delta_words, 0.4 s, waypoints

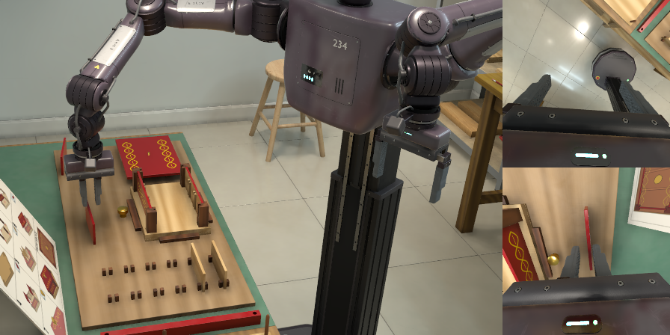R -328 999 1599, 1 100 0, -95 1 -33, 20. L 321 679 1202, 0 100 0, -74 0 68, 110. Base. Camera 1103, 3 48 87, 100 -6 0

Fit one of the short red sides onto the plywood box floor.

R left 5 down 60 near 1 ccw 1 tipleft 1 L right 1 away 1 tipaway 0 B500500500
